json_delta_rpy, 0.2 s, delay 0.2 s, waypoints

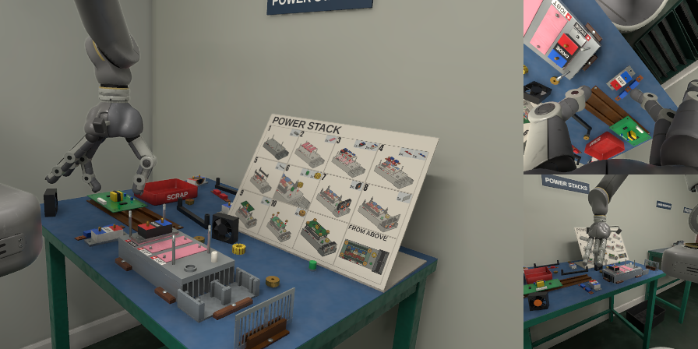R 460 141 141, 0 0 -100, -48 87 0, 68, tips 0 -46 176, 30 125 157, 0 45 178, -30 125 157. Base. Camera -134 -564 391, 84 49 -24, 51 -86 6

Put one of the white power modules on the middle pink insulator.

{"arm": {"position": {"x": 1.7, "y": 36.0, "z": -60.0}, "rotation": {"roll": 0.2, "pitch": -0.1, "yaw": 39.8}, "thumb": {"thumb_x": 0.0, "thumb_y": 0.7, "thumb_z": 0.1}, "index": {"index_x": 0.0, "index_y": -0.3, "index_z": 0.4}, "middle": {"middle_x": 0.0, "middle_y": 0.4, "middle_z": 0.0}, "ring": {"ring_x": 0.0, "ring_y": 0.1, "ring_z": -0.1}}, "base": {"forward": 0.7, "left": 0.0, "turn_left": 0.0}}
